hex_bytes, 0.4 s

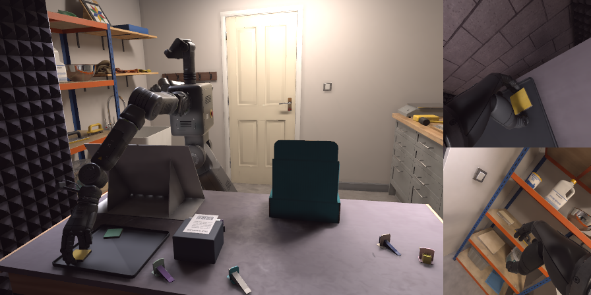R -547 210 1983, -42 91 -4, -90 -42 -10, 57, tips 15 10 124, 24 83 126, 7 83 125, -10 40 67, -21 39 59. L -432 496 791, 0 100 -1, 10 1 99, 64, tips 15 -7 124, 24 -86 125, 7 -87 125, -10 -40 66, -21 -39 59. Base. Camera 1414, -1 24 97, 100 4 0

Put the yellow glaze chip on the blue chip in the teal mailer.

7FB7FE8008008008006688008008008008008008008008008008008008008008008087F97FA8008008009648007AD80B80186E80480086E800800800800800800800800800800
